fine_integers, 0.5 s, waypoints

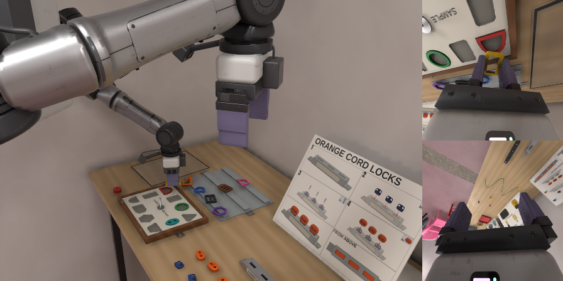R 599 -109 558, 0 0 -100, 0 100 0, 94. L 154 506 56, 0 0 -100, -40 92 0, 29. Base. Camera 757 -636 778, -34 85 -41, 93 36 -2
59876,-10878,55834,3,-31416,-13,9400,15395,50556,5598,6459,-30743,-71,2915,0,0,0

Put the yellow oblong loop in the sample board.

59879,-10872,55801,7,-31420,2,9400,9508,44461,4414,13178,-28515,-79,2528,5,-1,3
